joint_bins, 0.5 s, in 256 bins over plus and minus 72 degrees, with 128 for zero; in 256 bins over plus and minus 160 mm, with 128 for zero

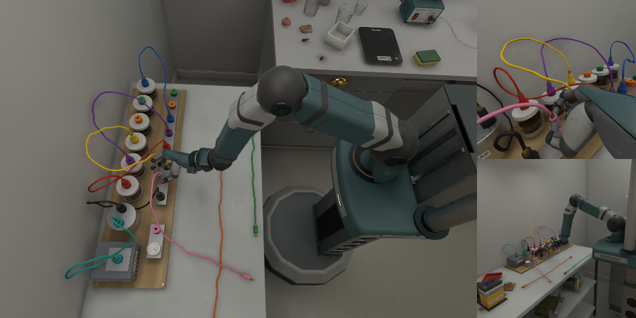R joints 4 58 108 -49 65, 696 -13 86, 63 50 -59, 63 -77 3, 2, tips 17 33 107, 24 55 110, 6 45 62. Torso joints 747. Base. Camera 477 358 994, -5 -44 -90, -100 -1 6

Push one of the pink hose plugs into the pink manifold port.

128 136 126 116 138 0 129 129 128 128 128 128 128 128 128 128 128 128 128
